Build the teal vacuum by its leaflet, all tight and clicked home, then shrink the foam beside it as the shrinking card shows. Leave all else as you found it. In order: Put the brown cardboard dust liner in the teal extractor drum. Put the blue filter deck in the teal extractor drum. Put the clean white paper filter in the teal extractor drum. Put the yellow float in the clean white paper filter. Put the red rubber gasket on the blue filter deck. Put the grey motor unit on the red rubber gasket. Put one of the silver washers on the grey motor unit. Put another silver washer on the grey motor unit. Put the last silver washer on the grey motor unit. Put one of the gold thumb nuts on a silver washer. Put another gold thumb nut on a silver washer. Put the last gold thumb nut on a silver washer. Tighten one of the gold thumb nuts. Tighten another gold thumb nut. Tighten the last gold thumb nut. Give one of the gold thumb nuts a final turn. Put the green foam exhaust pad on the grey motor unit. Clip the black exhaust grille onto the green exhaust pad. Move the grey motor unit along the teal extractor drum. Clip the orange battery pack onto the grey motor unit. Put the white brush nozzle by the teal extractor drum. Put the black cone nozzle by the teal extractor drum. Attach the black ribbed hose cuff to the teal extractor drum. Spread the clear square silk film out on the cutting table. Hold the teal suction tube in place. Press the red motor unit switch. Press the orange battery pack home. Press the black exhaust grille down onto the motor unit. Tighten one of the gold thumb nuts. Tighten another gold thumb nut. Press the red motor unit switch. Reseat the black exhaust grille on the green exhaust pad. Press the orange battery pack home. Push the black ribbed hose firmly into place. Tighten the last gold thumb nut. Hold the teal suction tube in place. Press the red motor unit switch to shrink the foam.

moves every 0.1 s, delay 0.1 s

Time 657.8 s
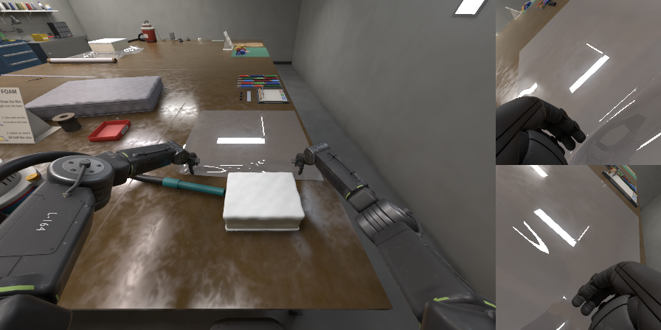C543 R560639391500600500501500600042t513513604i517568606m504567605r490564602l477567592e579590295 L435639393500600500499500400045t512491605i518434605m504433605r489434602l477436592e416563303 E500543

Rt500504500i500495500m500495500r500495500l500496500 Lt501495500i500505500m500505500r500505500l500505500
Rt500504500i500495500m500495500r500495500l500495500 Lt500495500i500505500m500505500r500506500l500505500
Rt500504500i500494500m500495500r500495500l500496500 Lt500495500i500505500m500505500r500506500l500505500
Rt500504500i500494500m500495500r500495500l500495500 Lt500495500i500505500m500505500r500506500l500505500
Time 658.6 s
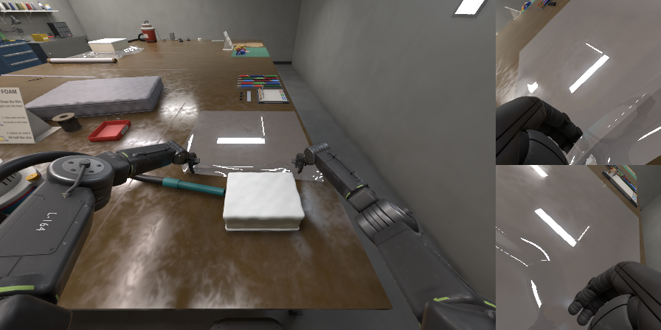C543 R560639391500600500501500600022t513521605i517558606m504555605r490552602l477556592e579590295 L435639393500600500499500400025t513482605i518444606m504445605r489447602l477448592e416563303 E500543

Rt500505500i500493500m500495500r500495500l500495500 Lt500493500i500506500m500505500r500506500l500506500
Rt500505500i500493500m500495500r500495500l500495500 Lt500492500i500506500m500505500r500506500l501506500
Rt500505500i500493500m500495500r500495500l500495500 Lt500492499i500506500m500505500r500506500l501506500
Rt500505500i500493500m500495500r500495500l500495500 L500501499t500490499i500506500m500505500r500506499l501505500
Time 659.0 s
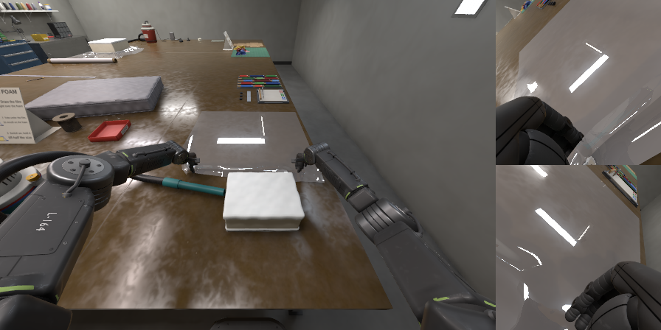C543 R560639391500600500501500600008t513528605i517548606m504548605r490545602l477549592e579590295 L435639392500600500499500400013t512477605i518452606m504452605r489456603l477456592e416563303 E500543

Rt499505500i500493499m500495500r500495500l500495500 Lt500490499i500507499m500505500r500506499
Rt499505500i500492498m500495500r500495500l500494500 Li500507499m500505500
R500500498t500505500m500495500r500496500l500494500 Lt500494500i500506499m500505500
Rt500506500i500496499m500495500 Lt500493500i500505499m500505500
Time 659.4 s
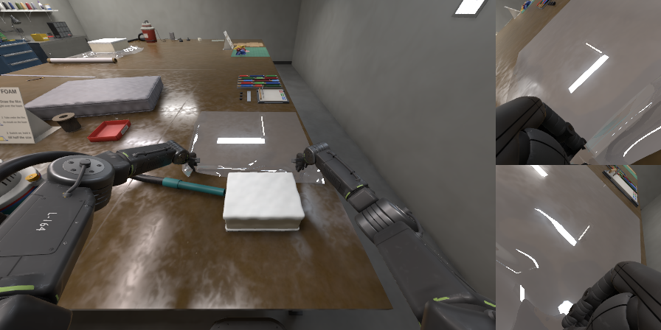C543 R560639391500600499501501600000t513532605i518542605m504543606r490540602l476544592e579590295 L435639393500600500499500400000t512470605i518457606m504457605r489461602l477460592e416563303 E500543

Rt500507500m500495500 Lm500505500
Rt500507499i500499500m500499500l501499500 Lt501490497i499506498m500504498
Rt501511496i499495498m500497498 Lt501483494i498510496m500506497
Rt501518494i499490496m500495497 Lt502478491i497512495m501507496
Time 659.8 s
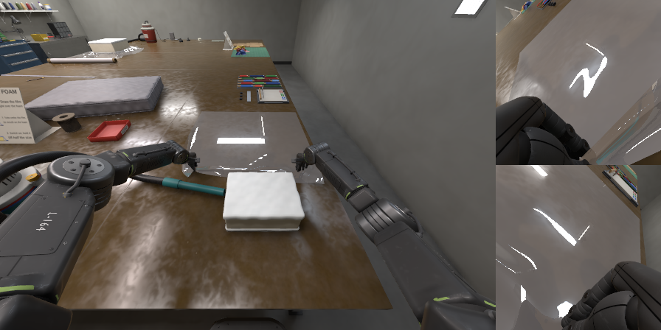C543 R560639391500600499501501600000t513534606i518542606m504540606r490538602l477540592e579590295 L435639393500600500498500400000t512470606i519458605m503459606r489462602l477460592e416563303 E500543

R500500499t502521492i499488495m500494497 Lt502478492m501507497
Rt502520493
hold
Ri495494497
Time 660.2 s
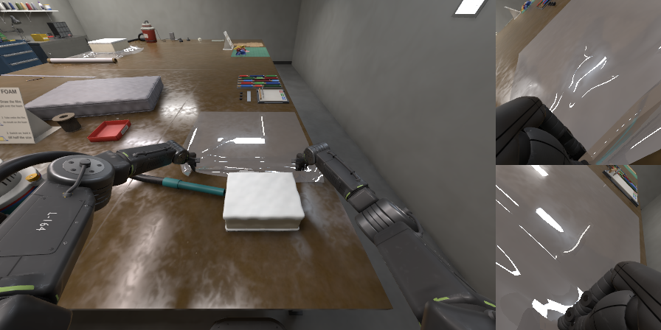C543 R560639391500600499501501600000t512541604i521538604m502538605r490538602l477540592e579590295 L435639393500600500499500400000t512469606i514459605m504459606r489462602l477460592e416563303 E500543

hold
Ri496493497
Ri499491496
Rt504515494i500490496
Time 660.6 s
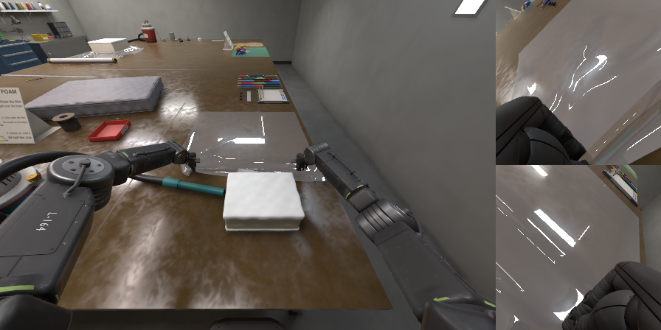C543 R560639391500600499501501600000t510541604i516540605m502539605r490538602l477540592e579590295 L435639393499600500499500400000t512469606i514459605m504459606r489462602l477460592e416563303 E500543

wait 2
R500495499 L500496497
R500489499 L500491497
R500482499 L500484498
R500477498 L500478498
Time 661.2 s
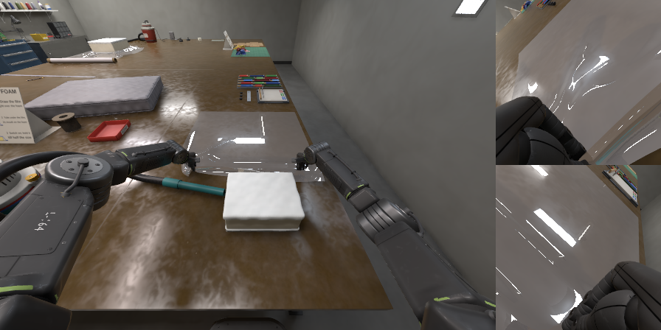C543 R560638391500600499501501600000t510541604i517540605m502539605r490538602l477540592e580589295 L435638392500600500499500400000t512469606i514459605m504459607r489462602l477460592e416562302 E500543

R500473498 L501473498
R500471499t503496501i501502501m501503500r500504500l500503500e505487504 L500470497
R500469499l500504500 L500469498
R500471498 L500470498
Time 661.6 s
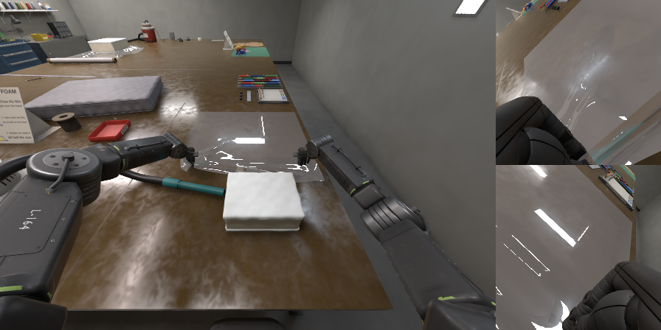C543 R560630391500600500501500600000t510541604i517540605m502539605r490539602l477541592e582587295 L435630392499600500499500400000t512469606i514459605m504459606r489462602l477460592e413558302 E500543

R500478498m501501500 L500479498
Rt502497500i499500500 L501488498
Rt502498500i500499500
Rt502499500m500500499
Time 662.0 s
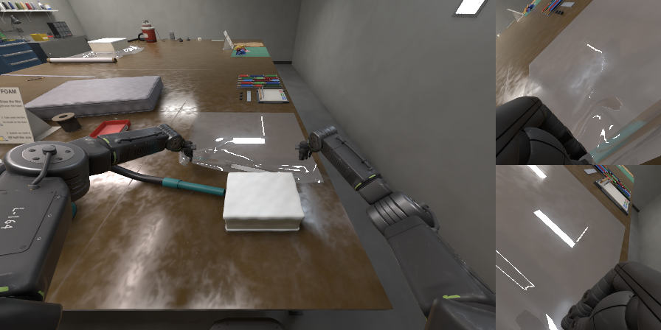C543 R560622391500600500501500600000t511541604i518541605m503541605r490542602l477544592e584584296 L435622392499600500499500400000t512469606i514459605m504460606r489462602l477460592e411554301 E500543

Rt502502499i500498499m500499499
Rt502504499i499497499 L500499498
Rt502506498i499496499m501498500
Rt503507497i499496498m501498499
Rt502501500i499498500m500499500
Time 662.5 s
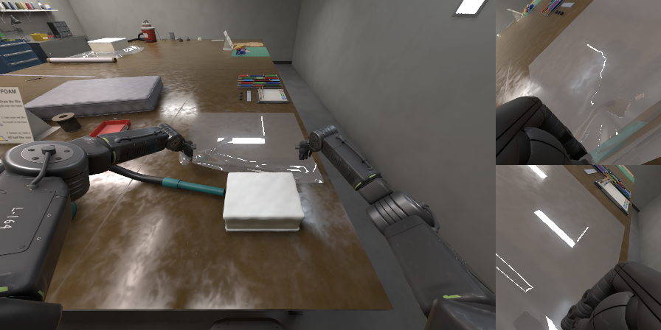C543 R560622391500600499501501600000t511542603i518540605m503541605r490542602l477544592e584584296 L435622392500600500499500400000t512469606i514459605m504460606r489462602l477460592e411553301 E500543

Rt502503499i499497499m500498499
Rt502504498
Rt502499501i500499500m501500500
hold
Rt502500500
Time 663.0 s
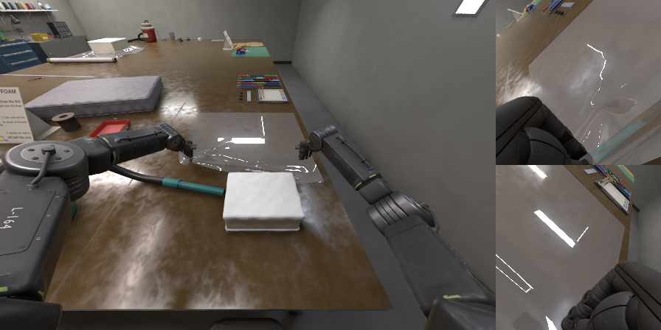C543 R560622391500600499501501600000t511541603i518540605m503541605r490542602l477544592e584584296 L435622392500600500499500400000t512469606i514459605m504460606r489462602l477460592e411553301 E500543

Rt502498500i499500500
Rt501497501
Rt502499501
Rt502502499i500498499m500499499
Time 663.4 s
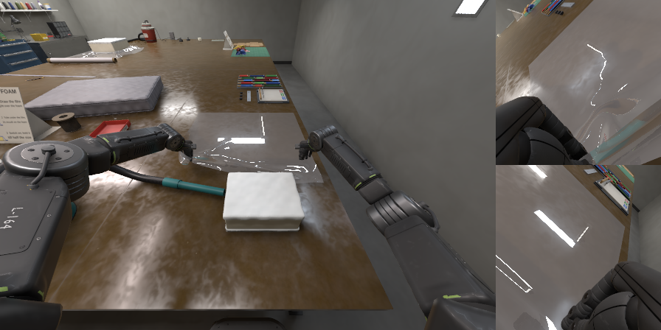C543 R560622391500600499501501600000t511541603i518541605m504541605r490542602l477544592e584584296 L435622392500600500499500400000t512469606i514459605m504460606r489462602l477460592e411553301 E500543

Rt502500500i500498500
Rt502501499i500498499
Rt502504499i499497499
Rt502493502i500507502m500508502r499510502l498509502
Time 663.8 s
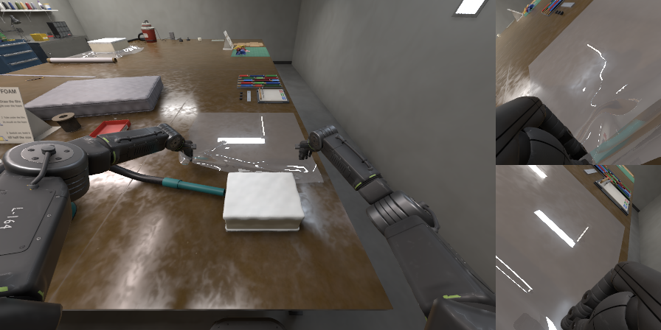C543 R560622391500600499501501600000t511541603i518540605m503541605r490542602l477544592e584584296 L435622392500600500499500400000t512469606i514459605m504460606r489462602l477460592e411553301 E500543

Rt501472504i502527504m499527503r499524503l497524501
Rt501460502i502536501m499536501r499533501l499530499
Rt501461500i499530499m500528499r501525499l502528495
Ri498517498m501515498l503515496
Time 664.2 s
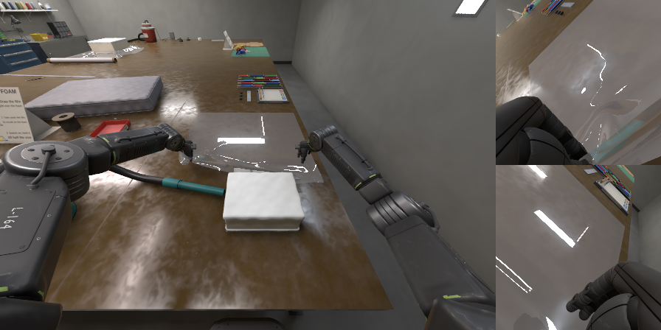C543 R560622391500600499501501600043t512513607i520567609m502570607r488569605l474570593e584584296 L435622392500600500499500400000t512469606i514459605m504460606r489462602l477460592e411553301 E500543

Ri499514496m501508498r501509498l502508497
hold
hold
Rm500501500
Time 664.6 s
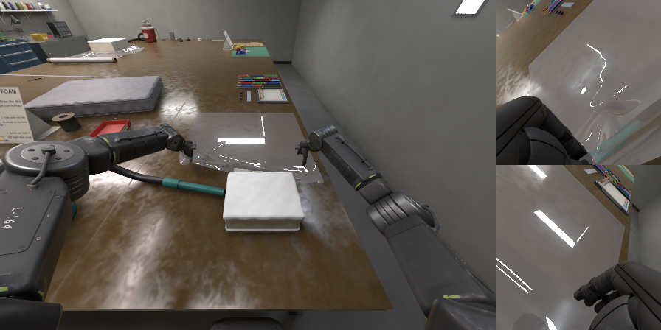C543 R560622391500600499501501600071t512497605i518580607m503581605r490581603l477582589e584584296 L435622392500600500499500400000t512469606i514459605m504460606r489462602l477460592e411553301 E500543

Ri500504498
Ri500504498
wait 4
R500500498
R502503496
R504507493
R506510490
R506512489
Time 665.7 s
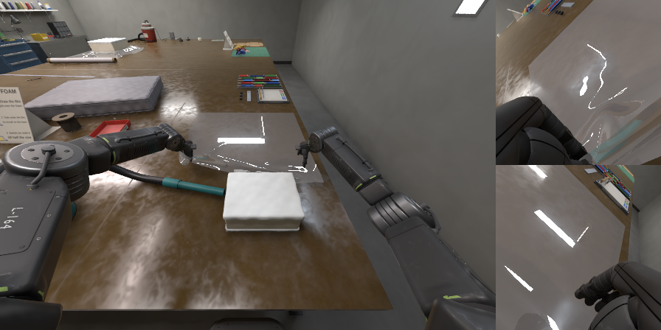C543 R561623390500600499501501600072t512497604i518581607m503582605r490582603l477582589e585585294 L435622392500600500499500400000t512469606i514459605m504460606r489462602l477460592e411553301 E500543

R506512489501500500500
R506511490
R504508492
hold
